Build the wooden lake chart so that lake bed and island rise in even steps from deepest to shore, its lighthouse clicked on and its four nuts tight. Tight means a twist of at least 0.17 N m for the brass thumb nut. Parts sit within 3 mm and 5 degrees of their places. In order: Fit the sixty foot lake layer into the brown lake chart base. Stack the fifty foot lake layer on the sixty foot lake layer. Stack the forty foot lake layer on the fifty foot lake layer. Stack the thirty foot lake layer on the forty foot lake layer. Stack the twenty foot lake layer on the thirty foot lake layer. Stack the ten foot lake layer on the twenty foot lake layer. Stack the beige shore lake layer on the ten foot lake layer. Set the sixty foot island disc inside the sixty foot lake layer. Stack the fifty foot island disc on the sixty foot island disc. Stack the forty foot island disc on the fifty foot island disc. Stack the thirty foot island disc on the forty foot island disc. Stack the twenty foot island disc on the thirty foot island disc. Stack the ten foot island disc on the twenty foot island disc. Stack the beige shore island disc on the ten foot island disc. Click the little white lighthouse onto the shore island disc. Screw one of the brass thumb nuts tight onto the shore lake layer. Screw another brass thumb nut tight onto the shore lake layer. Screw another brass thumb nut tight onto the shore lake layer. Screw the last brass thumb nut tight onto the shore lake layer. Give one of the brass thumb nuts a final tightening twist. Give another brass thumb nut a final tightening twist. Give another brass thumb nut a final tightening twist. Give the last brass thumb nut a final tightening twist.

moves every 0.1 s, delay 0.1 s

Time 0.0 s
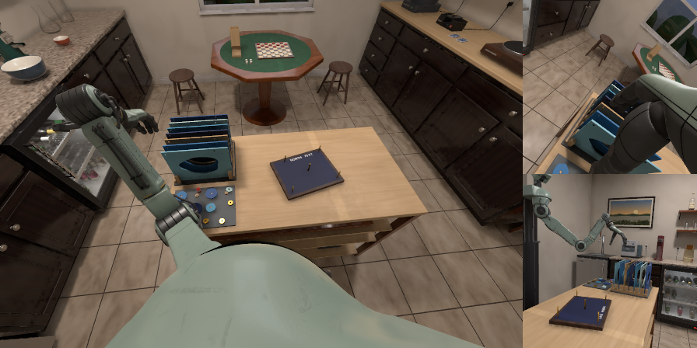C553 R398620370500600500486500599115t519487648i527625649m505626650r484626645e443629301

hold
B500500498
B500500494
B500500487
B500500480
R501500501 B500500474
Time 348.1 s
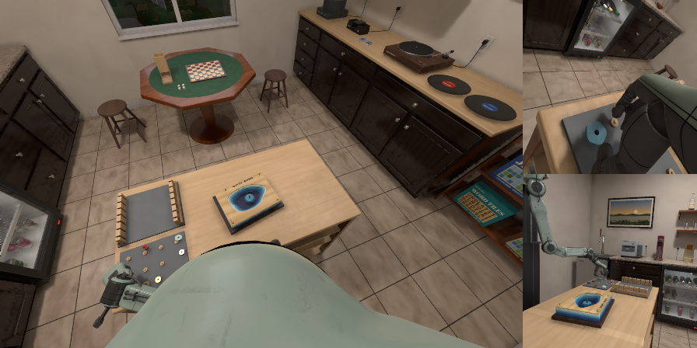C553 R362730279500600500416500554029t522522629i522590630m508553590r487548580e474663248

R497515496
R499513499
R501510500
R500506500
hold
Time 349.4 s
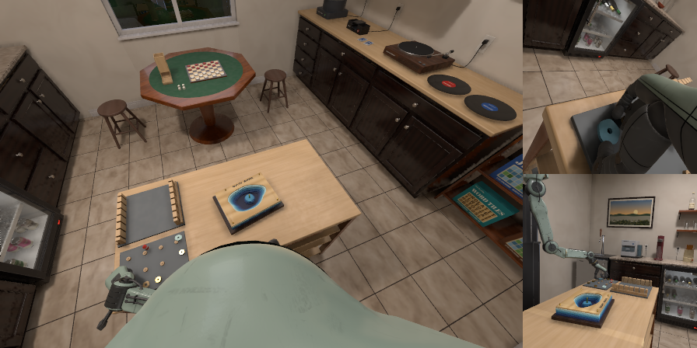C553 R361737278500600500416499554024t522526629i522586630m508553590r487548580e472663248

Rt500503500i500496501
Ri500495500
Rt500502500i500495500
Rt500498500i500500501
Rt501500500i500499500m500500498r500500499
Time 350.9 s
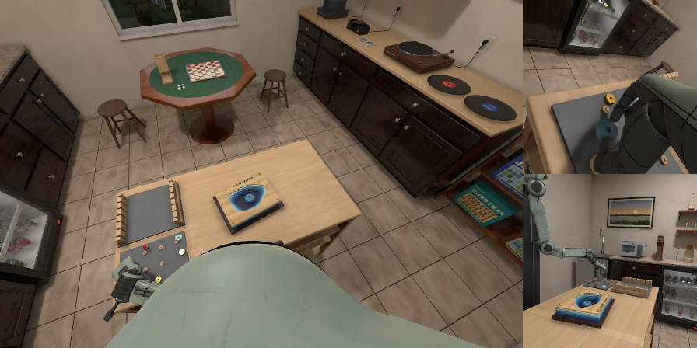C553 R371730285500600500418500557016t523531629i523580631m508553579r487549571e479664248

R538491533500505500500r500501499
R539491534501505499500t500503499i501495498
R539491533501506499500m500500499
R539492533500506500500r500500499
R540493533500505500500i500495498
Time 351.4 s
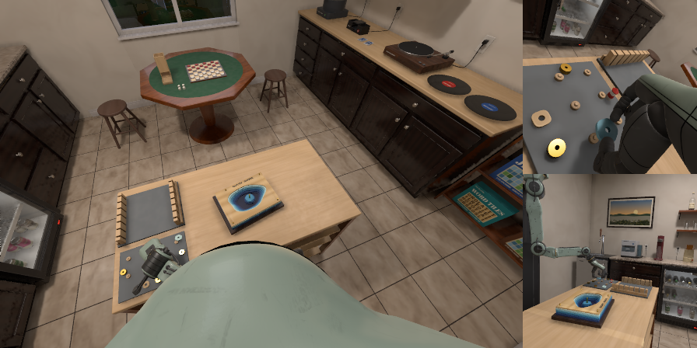C553 R392725303500600500424500565016t523531629i524580631m508553579r487551570e493666245

R540493533501505499500
R539494533501506499500
R539496533500506499500
R540497534500505499500
R540497534501505499500
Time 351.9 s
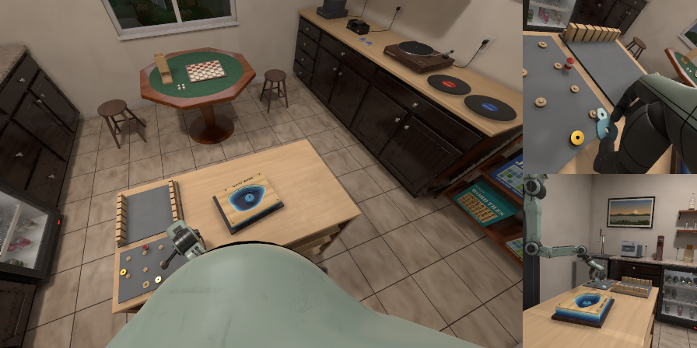C553 R414721321499600500431500572016t523531629i523580631m508553578r487551569e499666241

R540497534501506499500
R540497534501506499500
R540496534500506499500
R539496533500505499500
R539497534501505499500
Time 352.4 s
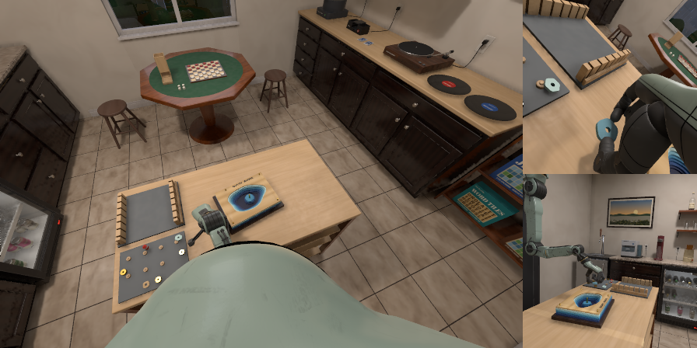C553 R437719339499600499439500579016t523531629i523580631m508553578r487551569e498666241

R540497534501506499500
R540496534500506499500
R539496534500505499500
R539497534500505499500
R540497534501506499500
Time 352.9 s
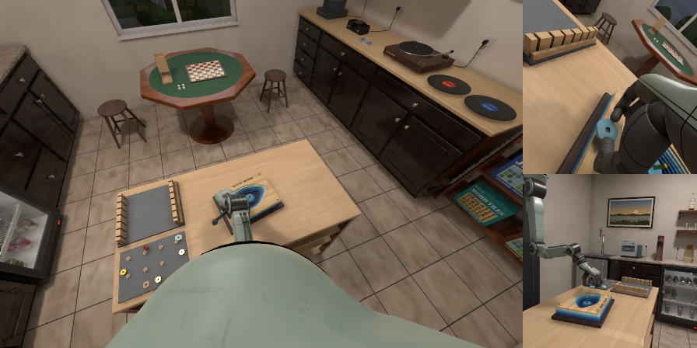C553 R459718358500600500447500585016t523531629i523580631m508553578r487551569e495666249

R540496533501506500500
R539497532500505500500
R536499530500505499500
R529501525501504499500
R521502518501503499500
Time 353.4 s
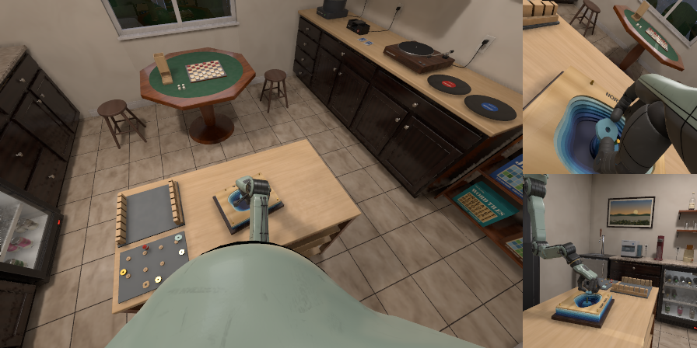C553 R480717375499600500455500589016t523531629i523580631m508553578r487551569e497664263

R511502510500502499500
R504502504t499503499
R501502501t499502499i501496499r500500501
Ri501497499m500500502r500500502
Rm500500503
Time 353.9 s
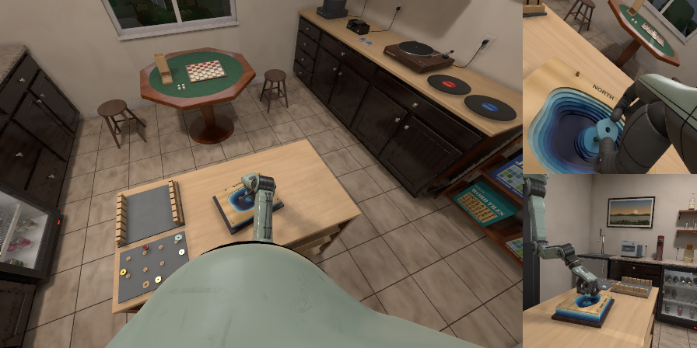C553 R485718379500600500457500590016t522531629i523580631m508553578r487551570e498663268

Rr500499502
Rm500500502
hold
R501502500
R502504500
R502505500
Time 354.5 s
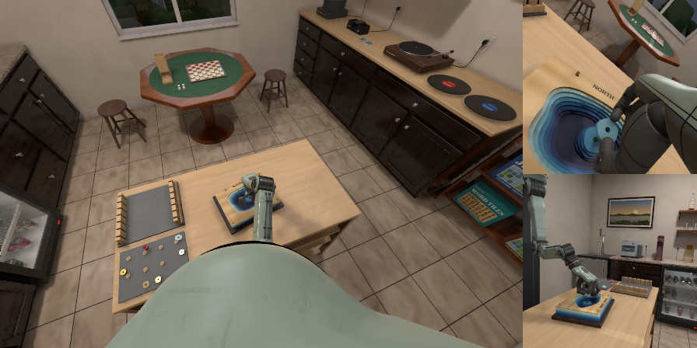C553 R485718379500600500457500590016t522531629i523580631m508553582r487550572e498663268

R501505500
R500505500
R500504499
hold
R499503500
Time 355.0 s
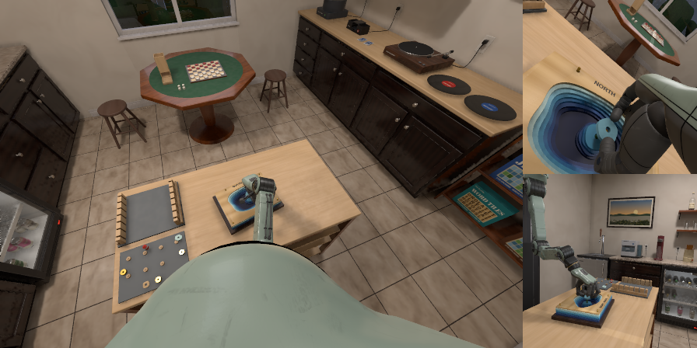C553 R485720379500600500457500590016t522531629i523580631m508553582r487550572e498663268

hold
hold
Rt501502499i500496498r500500501
hold
hold
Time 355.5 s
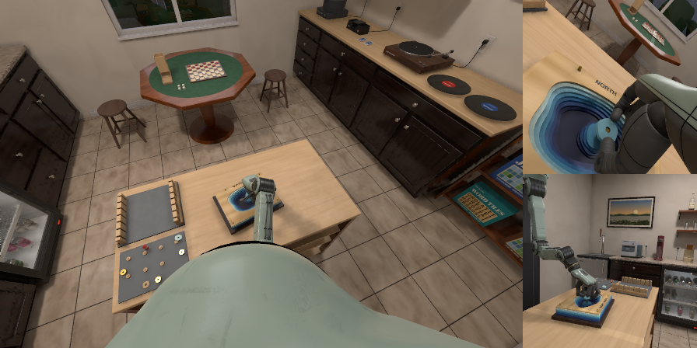C553 R485721379500600500457500590016t522531629i523580631m508553582r487550573e498663268

R500503500r500500499
R500507500
R500511500
R500512500
R500509500
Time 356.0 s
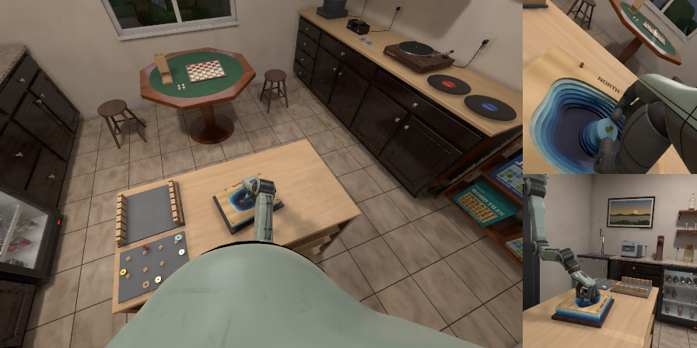C553 R485725379500600500457500590016t522531629i523580630m508553582r487550572e498663268

R500505500
hold
hold
hold
Rt500501499i500498499
R500500500500501500500t499500500i500499500
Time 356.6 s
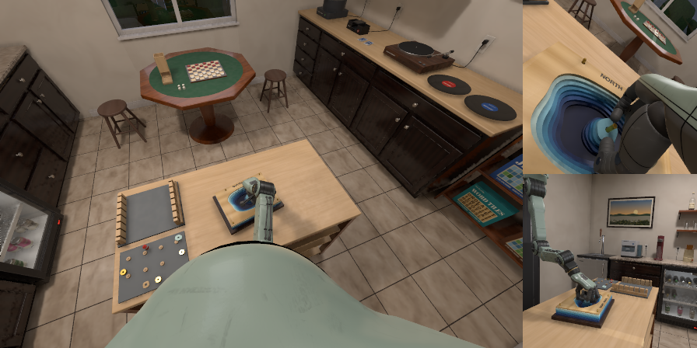C553 R485727379500600500457500590016t522531629i523580630m508553582r487550572e498663268

Rt500499500i500501500
hold
R500498500500499500500t501498500i500502500
R499496500t500496500i499505500m500500504r500499504
R498490499t500495500i499506500m500500506r500499506
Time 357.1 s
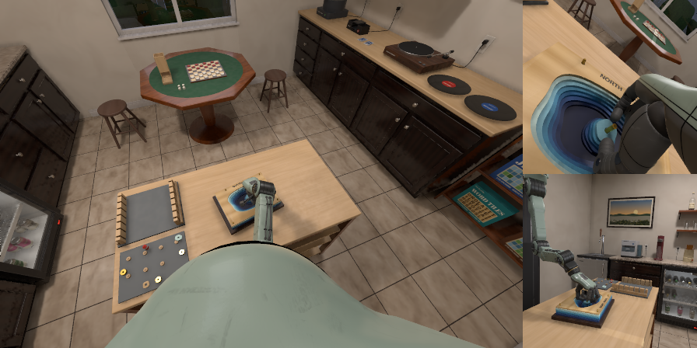C553 R485726379500600500457500590019t522529629i523582630m508553582r487549572e498663268

R495484497500498500500m500500506r500499506
R487482492501495500500t500499500r500500504
R477484486500491501500m500500502
R467489481500487501500
R458495477501484501500
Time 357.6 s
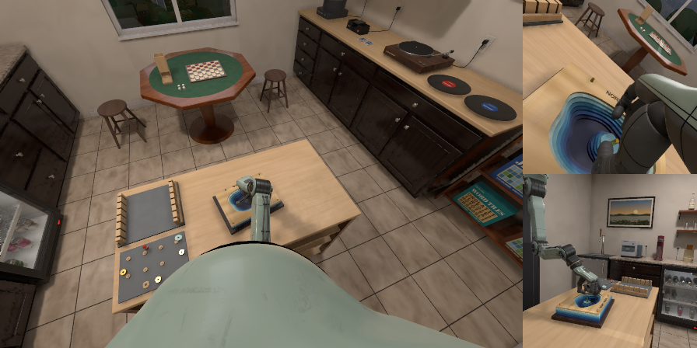C553 R478718375500600501448499586025t522526629i522587630m508553589r487548579e497663265

R454500473500482502500
R453501473500481502500
R454502473500481502500
R454502473500482502500
R453502473500482502500
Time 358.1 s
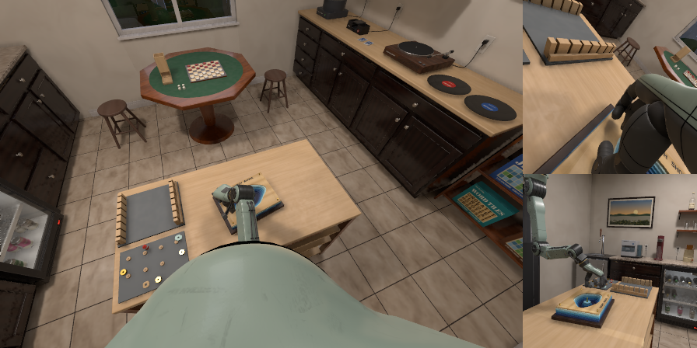C553 R452718360497600502423497563025t522526629i522587630m508553589r487549579e494664260

R453503473501482502500
R453504473501482502500
R454504473500481502500
R454505474500481502500
R454507474500482502500
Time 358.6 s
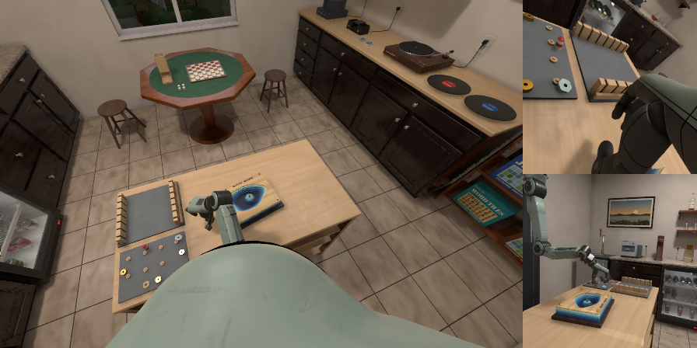C553 R426720346495600502406495533025t522526629i522587630m508553589r487549579e491665259

R455509475500483502500
R457511476500483502500
R464510481500486502500
R474509486500490502500
R485506492500494502500
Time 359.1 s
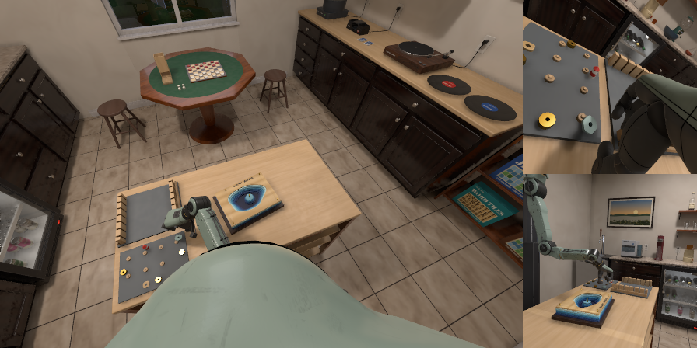C553 R404725333493600501400493503025t522526629i522587630m508553589r487549579e485663263

R494504496
hold
hold
R500500501500500500500
hold
R500500500
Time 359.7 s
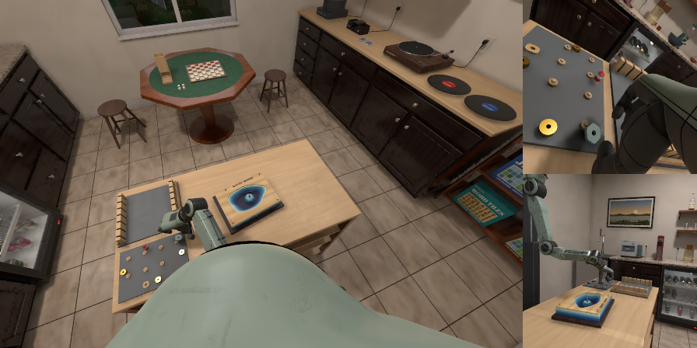C553 R401726332492600500400492500025t522526629i522587630m508553589r487549579e483663265

R499503498
R498508496
R498513493500500499500
R498516493
R498516495
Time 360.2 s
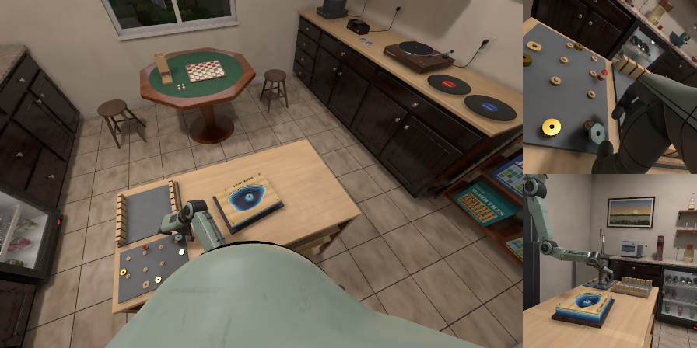C553 R401730330492600500400492500025t522526629i522587630m508553589r487549579e483663264

R499514498
R500509500500500500500
R500505500
R500502500
hold
